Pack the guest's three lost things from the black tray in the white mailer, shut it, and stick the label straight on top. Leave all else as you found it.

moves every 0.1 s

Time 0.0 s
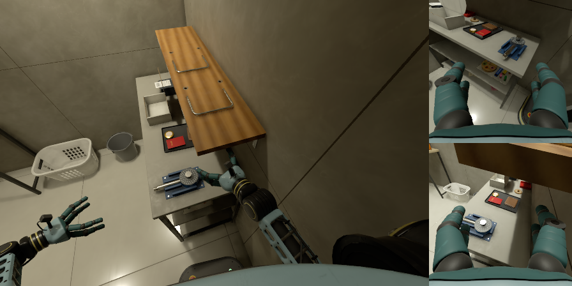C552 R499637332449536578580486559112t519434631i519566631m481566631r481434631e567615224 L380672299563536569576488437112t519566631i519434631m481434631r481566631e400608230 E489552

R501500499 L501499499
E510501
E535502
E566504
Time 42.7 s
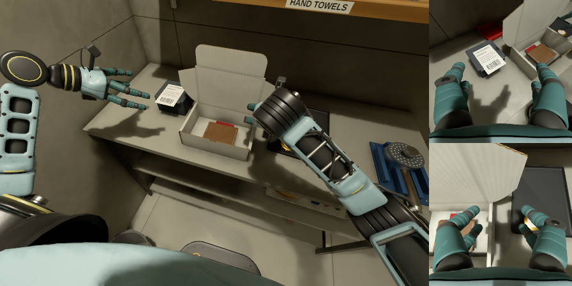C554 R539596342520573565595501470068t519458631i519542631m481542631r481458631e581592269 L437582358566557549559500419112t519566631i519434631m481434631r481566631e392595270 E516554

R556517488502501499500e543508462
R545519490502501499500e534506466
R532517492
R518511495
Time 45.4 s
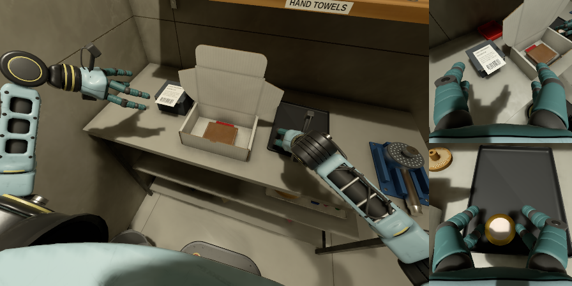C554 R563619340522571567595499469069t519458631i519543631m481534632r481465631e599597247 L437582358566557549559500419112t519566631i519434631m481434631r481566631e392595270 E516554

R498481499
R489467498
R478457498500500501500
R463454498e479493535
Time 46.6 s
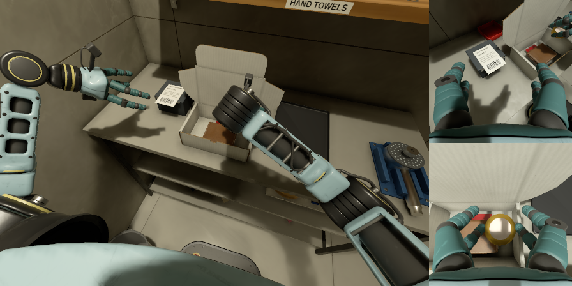C554 R517596348522571567595499469069t519458631i519543631m481534632r481465631e567590276 L437582358566557549559500419112t519566631i519434631m481434631r481566631e392595270 E516554

R463511510
R480507505
hold
R499501500
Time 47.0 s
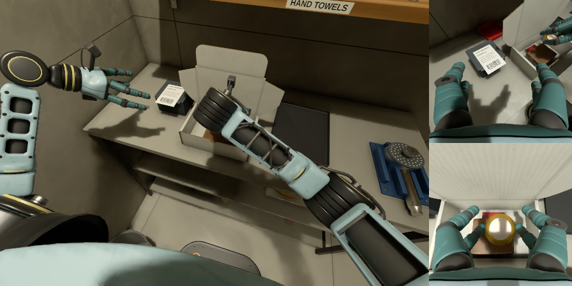C554 R509599350522571567595500470069t519458631i519543631m481534632r481465631e559589278 L438582358566557549559500419112t519566631i519434631m481434631r481566631e392595270 E516554

hold
R501500499
R500501499
R494506501500502499500
R488513504500504499500
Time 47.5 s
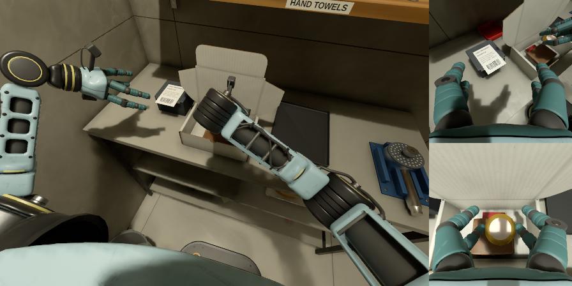C554 R509600350522571567595500469069t519458631i519543631m481534632r481465631e558589278 L437582358566557549559500419112t519566631i519434631m481434631r481566631e392595270 E516554

R484519505501505499500
R485524504501505500500
R490525502e489503498
R495524500e496504497
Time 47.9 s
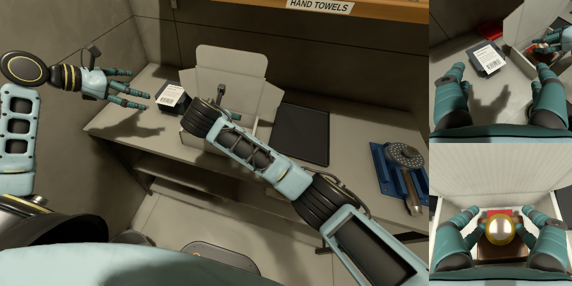C554 R504607352526570566593499464069t519458631i519543631m481534632r481465631e552590277 L438582358566557549559500419112t519566631i519434631m481434631r481566631e392595270 E516554

R499516499
hold
hold
R501500498
hold
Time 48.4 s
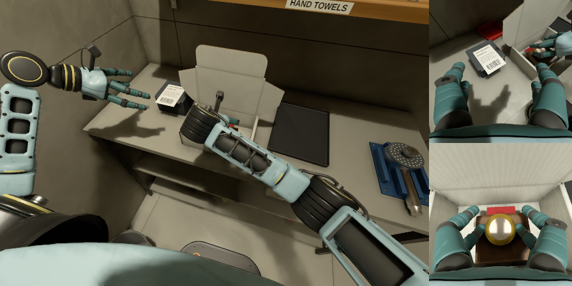C554 R503612352526570566593499464069t519458631i519543631m481534632r481465631e552591276 L438582358566557549559500419112t519566631i519434631m481434631r481566631e392595270 E516554

Rm500509500r500491500
R501500499m500515499r500485499
Rm500515499r500485499
Rm500515498r500485498
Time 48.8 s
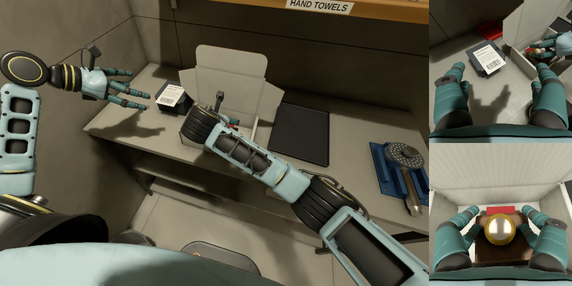C554 R503612352526570566593499464069t519458631i519543631m481546632r481452631e552591276 L438582358566557549559500419112t519566631i519434631m481434631r481566631e392595270 E516554

R501499499500501500500m500511499r500488499
Rm500504500r500497500
Rm500498500r500503501
Rr500506501
